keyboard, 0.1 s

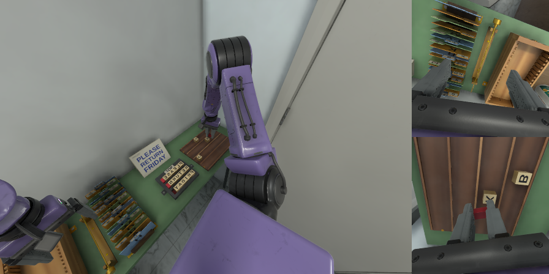R 25 569 568, 0 100 1, -92 -1 39, 23. L -345 421 66, 0 100 0, -53 0 -85, 94. Base. Head -58 46. Camera 633, 0 72 69, 100 0 0

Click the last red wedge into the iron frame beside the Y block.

R> a11 s19 e1 x10
